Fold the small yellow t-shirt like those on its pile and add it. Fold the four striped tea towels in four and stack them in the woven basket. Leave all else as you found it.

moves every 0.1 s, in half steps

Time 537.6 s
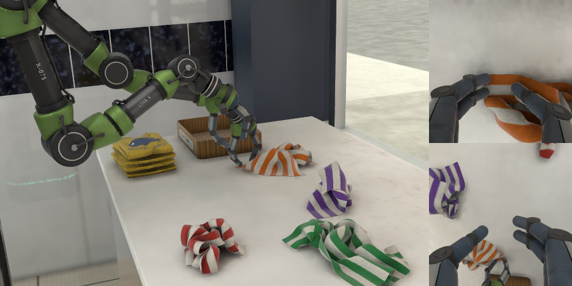C518 R508613599525597508404526488035t500473646i512526647m488526646e408595551 L518658679501600500593499536030t500524646i512477646m488477646e421572658

L499512498
L500512500
L500510500
L498498499
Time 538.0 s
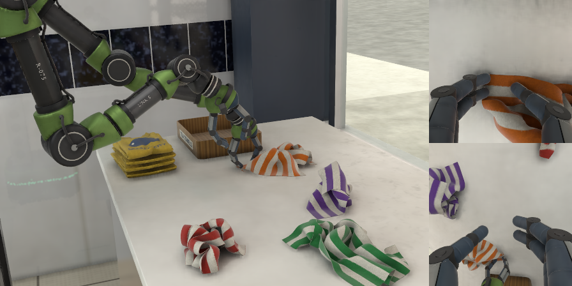C518 R508613599525597508404526488035t500473646i512526647m488526646e408595551 L519659679501600500594499535029t500523645i512477646m488477646e423570658

hold
Lm500500501
L496498499t500501500
hold
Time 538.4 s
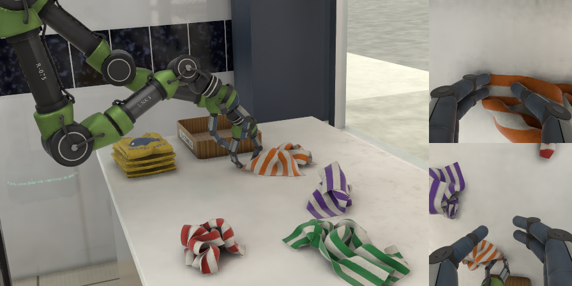C518 R508613599525597508404525488035t500473646i512526647m488526646e408595551 L519659679501600500594500535029t500524645i512477646m488477647e423570658

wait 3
L496502499
hold
L496504499
Lm500499500
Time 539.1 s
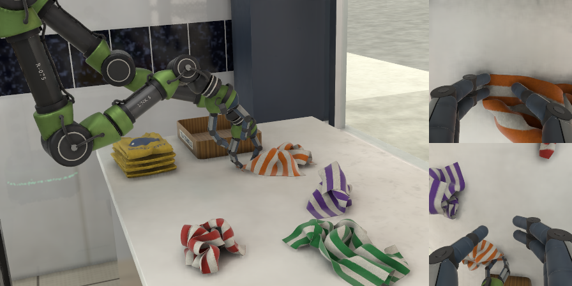C518 R508613599525597508404526488035t500473646i512526647m488526646e408595551 L519659679501600500594500535030t500524645i512477646m488477647e423571658

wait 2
Lt500499500i500501500m500501500
Lt500496500i500504500m500504500
hold
Lt500496500i500504500m500504500
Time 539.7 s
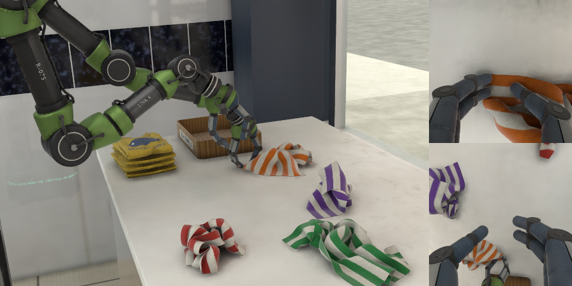C518 R508613599525597508404526488035t500473646i512526647m488526647e408595551 L519659679501600500594499535025t500522645i512480646m488480646e423570658

Lt500496500i500504500m500504500
Lt500496500i500504500m500504500
L496504499t500496501i500504501m500504501
Lt500496501i500504501m500504501
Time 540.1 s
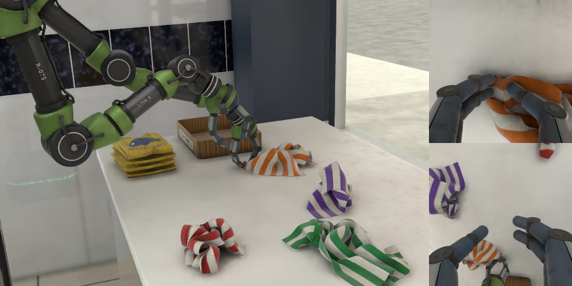C518 R508613599525597508404526488035t500473646i512526647m488526646e408595551 L519659679501600500594499535016t500517645i512484646m488484646e423570658

Lt500496500i500504500m500504500
Lt500495500i500505500m500505500
Lt500495500i500505500m500506500
Lt500496500i500505500
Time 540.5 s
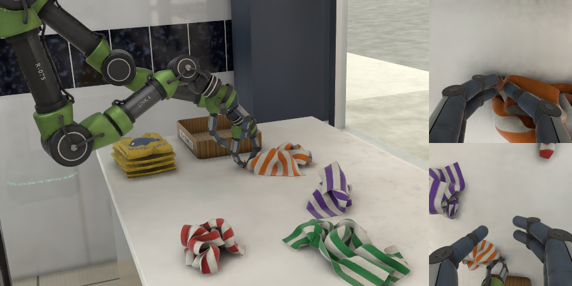C518 R508613599525597508404526488035t500473646i512526647m488526646e408595551 L519659679501600500594499535005t500511645i512489646m488488647e423570658

Lt500496500i500505500m500505500
L496502499t500496500i500505500m500505500
Li500505500m500505500
L496504499t500501500i500505500m500506500
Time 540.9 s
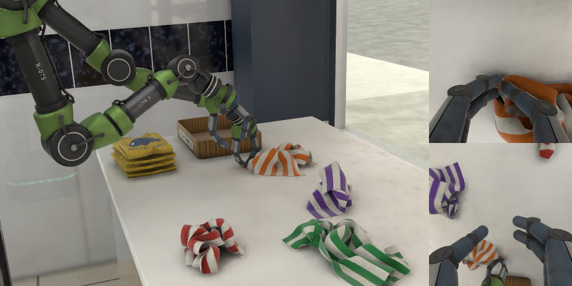C518 R508613599525597508404526488035t500473646i512526647m488526647e408595551 L519659679501600500593499535000t500509646i512493647m488492647e423570658

Li500506500m500506500
Lt500497499i500503499m500503499
Lt500486494i500509495m500509495
L496504501t500477489i500515492m500515492
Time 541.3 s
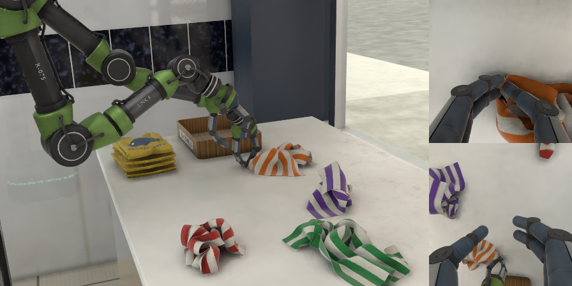C518 R508613599525597508404526488035t500473646i512526647m488526646e408595551 L519659679501600500594499535000t500510646i512496647m488495647e423570658

L494502500t500474485i500519489m500519489
L494502500t500475486i500518490m500519490
hold
hold
hold
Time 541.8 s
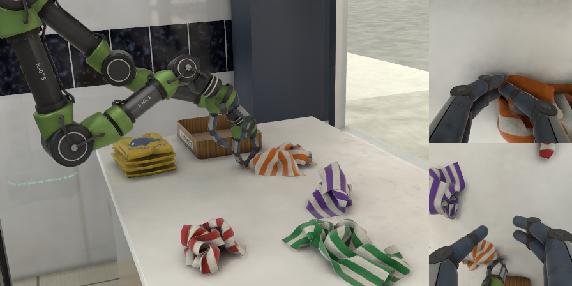C518 R508613599525597508404526488035t500473646i512526647m488526647e408595551 L519659679501600500593499535000t500508645i512496646m488495647e423571658

L496504499
hold
hold
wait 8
R500498500t500501500 L482486497502500499500
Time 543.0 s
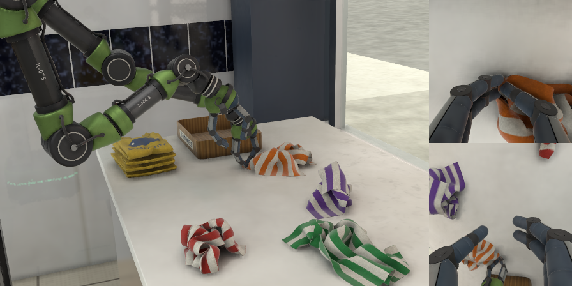C518 R508613599525597508404526488035t500473646i512526647m488526647e408595551 L519659679501600500593499535000t500508645i512496646m488495647e423570658

R501500502t500505498i500497499m500497499 L469470492502498499500
R502502506t500502500i500497500m500497500 L454462486
R501504512499502502500t500504499i500497499 L445462480501498498500t500477487
R503508518499504504500t500507498i500494499m500494499 L435476477
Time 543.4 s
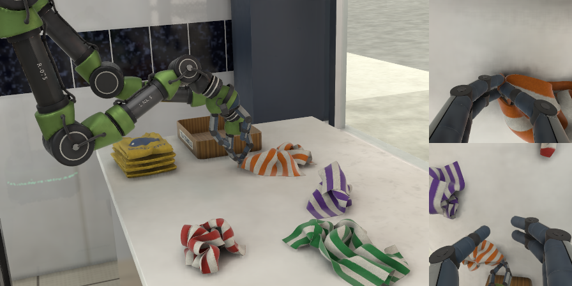C518 R508614600524597508404525488029t500477645i512523646m488523646e408595551 L512654677502600501593498536000t500508645i512496646m488495647e413579656

R504510522500504506500t500501500i500499500m500499500 L430486474501498498500
R505514526500504506500t500498501i500501501 L428492473
R505514526498504507500m500502501 L428496473
R503514526498504507500 L428496473499498498500
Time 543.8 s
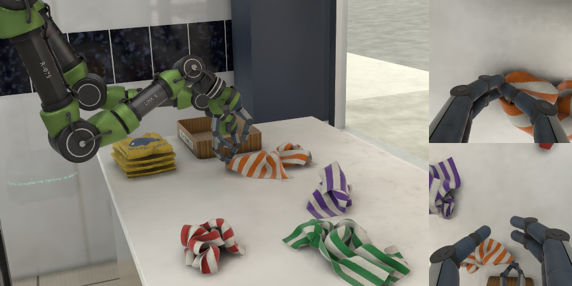C518 R509616604521598507403521490028t500477645i512523647m488522646e411594554 L501653673503600501593497537000t500508645i512496646m488495647e400587653

R505512526498504507500 L428496473
R503514526498504507500 L428496473501498498500
R503514526500504506500 L428496473501498498500
R503514526500506506500 L428496473
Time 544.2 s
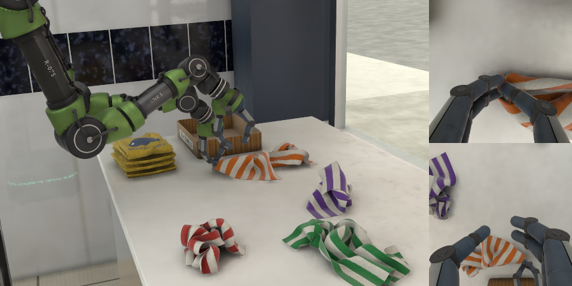C518 R510618608517598505402517492029t500477645i512523647m488523647e415593557 L491653669504600502592496538000t500508645i512496646m488495647e388592650

R505514526500506506500 L428496473499498498500
R505512526500506506500 L428498473
R505514526498504507500 L428498473500496500500
R505514524498504507500 L428498473
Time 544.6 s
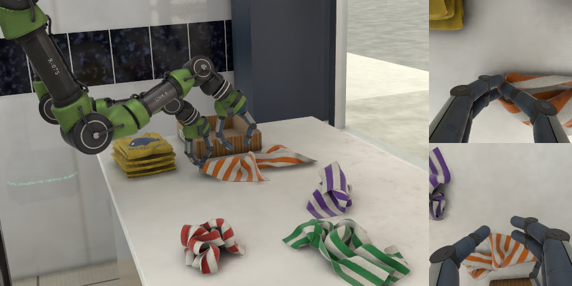C518 R511621612513599504401514495029t500477645i512523647m488523647e418591560 L480652665505600502592495539000t500508645i512496646m488495647e376595648

R507512523500504506500 L430498472500496500500
R507512523499504504500 L430500472
R507512523499504504500 L430500472500498500500
R507514523499504504500 L427500471500498500500
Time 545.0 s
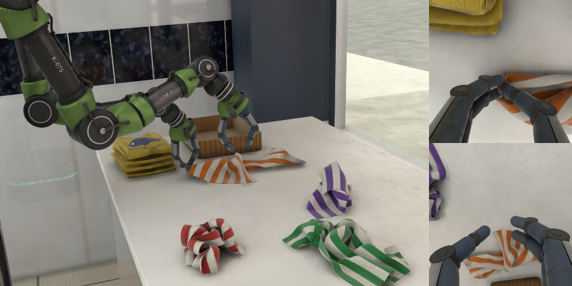C518 R512623616511599503401511497029t500477645i512523647m488523647e421590563 L469652661505600502591495541000t500508645i512496646m488495647e365597647

R507514523499506504500 L427500471500496500500
R507514523499506504500 L429500470
R507514523499506504500 L430498472
R507512523499504504500 L430498472500498500500
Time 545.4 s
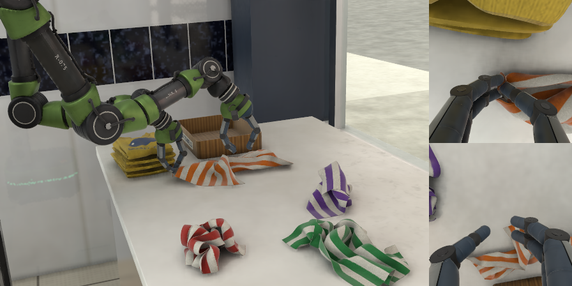C518 R513625620508600502400508500029t500477645i512523647m488523647e424588566 L458652656505600502590494542000t500508645i512496646m488495647e354597646

R506512521499504504500 L430498472
R506512521499504504500 L429500470500496500500
R506512521499506504500 L432500472
R504508515 L450500479
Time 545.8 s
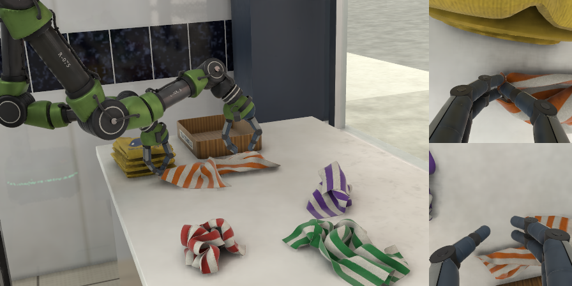C518 R515628623505600502400505503029t500477645i512523647m488523647e427586569 L447652652505600502590494544000t500508645i512496646m488495647e343596647

hold
hold
L495498497
L498498499
hold
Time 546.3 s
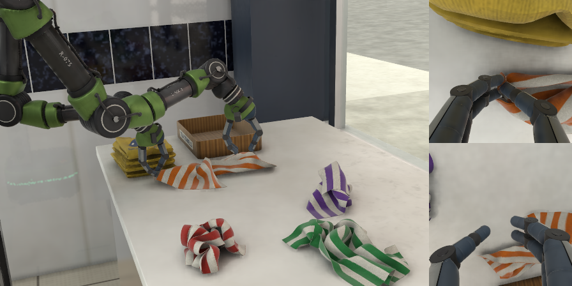C518 R515628624505600501400505503029t500477645i512523647m488523647e428585570 L445652651505600502590494544000t500508645i512496646m488495647e340595648

R494502502
R480516510500504500500
R462530521501508502500
R447542532501512502500
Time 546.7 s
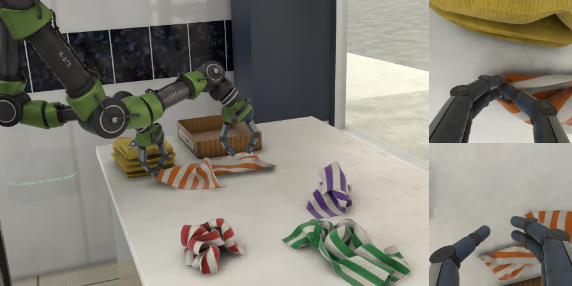C518 R512631626505600501400505506029t500476645i512523647m488523647e427585570 L445652651505600502590494544000t500508645i512496646m488495647e340595648

R439548536501514502500
R436550537501514502500
R438552536501514502500
R443558533501512502500
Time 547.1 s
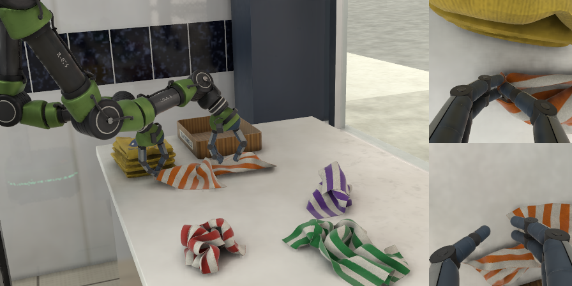C518 R502639632504600501401503513029t500476645i512523647m488523647e423586572 L445652651505600502590494544000t500508645i512496646m488495647e340595648

R449564531499512504500
R456570527499512504500
R461568524499510504500
R471550516
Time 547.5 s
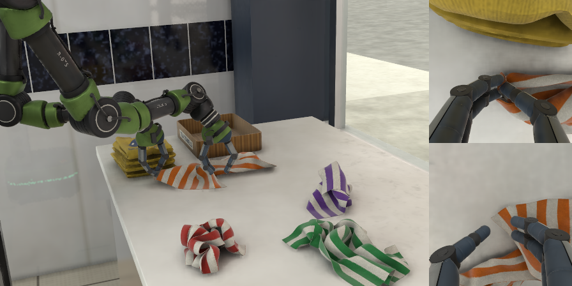C518 R496649636501600500402501519029t500476645i512523647m488523647e421586574 L445652651505600502590494544000t500508645i512496646m488495647e340595648

R482528509
R492510502
hold
hold
hold
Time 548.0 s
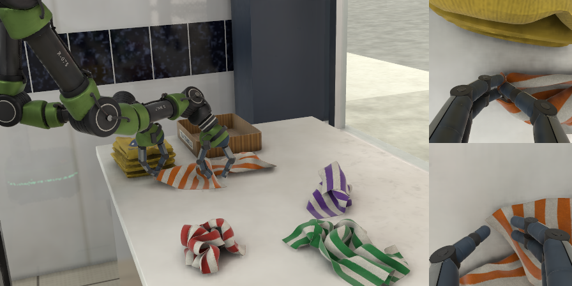C518 R494652637501600501402501520029t500476645i512523647m488523647e421586575 L445652651505600502590494544000t500508645i512496646m488495647e340595648

R498500499
R498504499
R498510499
R498512499
R498512501
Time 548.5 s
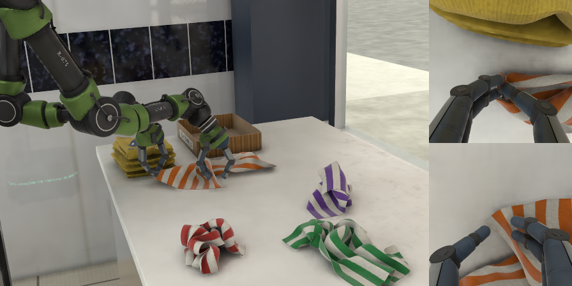C518 R494653637501600500402501520029t500476645i512523647m488523647e421586575 L445652651505600502590494544000t500508645i512496646m488495647e340595648

R498512501500502500500
R498512499
R498512499
R498512499
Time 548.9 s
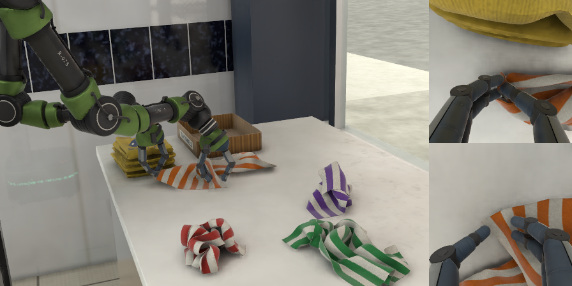C518 R494655637501600500402501521029t500476645i512523647m488523647e421585576 L445652651505600502590494544000t500508645i512496646m488495647e340595648

R496514499
R496514499
R496514499
R498512501
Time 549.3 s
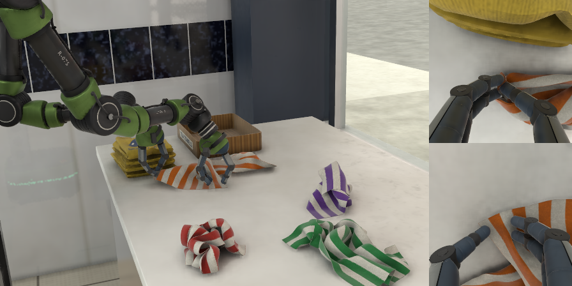C518 R494658637501600500402501521029t500476645i512523647m488523647e421585576 L445652651505600502590494544000t500508645i512496646m488495647e340595648

R498514499
R498512499
R498512499
R499498498
